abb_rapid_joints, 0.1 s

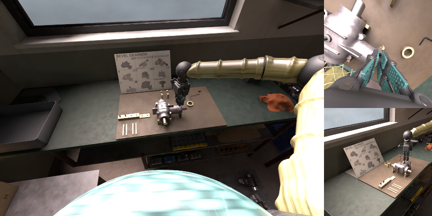R joints 99 41 69 107 92 74 41, 714 -135 124, 0 0 -100, 40 -92 0, 8. Torso joints 709. Base. Head -2 49. Camera 128 -3 735, 66 -2 -75, -3 -100 0
MoveAbsJ [98.7,40.9,69.4,106.8,92.1,73.8,40.8], vmax, fine, tool0;
g_MoveTo 8.1;
Set_torso [709.3];
Set_base [0.0,0.0,0.0];
Set_head [-1.8,48.8];

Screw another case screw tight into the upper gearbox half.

MoveAbsJ [98.9,40.8,69.1,107.0,92.3,73.5,49.4], vmax, fine, tool0;
g_MoveTo 0.0;
